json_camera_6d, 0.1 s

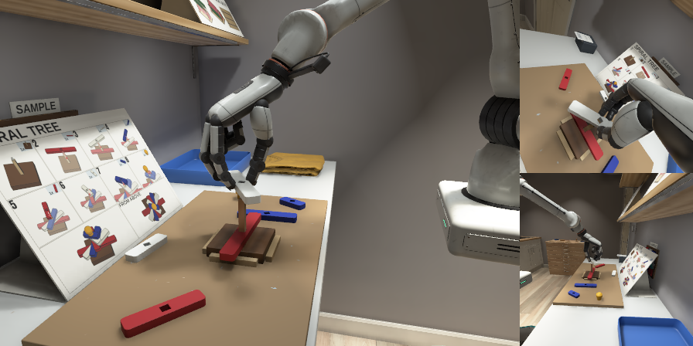R -39 7 666, 1 96 28, -97 8 -24, 21, tips 21 44 176, 34 86 178, 10 87 177, -14 61 79, -31 59 72. Base. Camera 354, 0 -96 -28
{"arm": {"position": [-0.039, 0.007, 0.666], "rotation": [0.255, 0.265, -0.930, -0.967, 0.077, -0.244], "gripper": 0.021, "thumb": [0.021, 0.044, 0.176], "index": [0.034, 0.086, 0.178], "middle": [0.010, 0.087, 0.177], "ring": [-0.014, 0.061, 0.079], "little": [-0.031, 0.059, 0.072]}, "base": [0.000, 0.000, 0.000]}

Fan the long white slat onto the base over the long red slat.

{"arm": {"position": [-0.038, 0.018, 0.669], "rotation": [0.243, 0.269, -0.932, -0.970, 0.073, -0.232], "gripper": 0.007, "thumb": [0.025, 0.081, 0.162], "index": [0.030, 0.066, 0.171], "middle": [0.008, 0.070, 0.169], "ring": [-0.014, 0.061, 0.079], "little": [-0.031, 0.059, 0.072]}, "base": [0.000, 0.000, 0.000]}
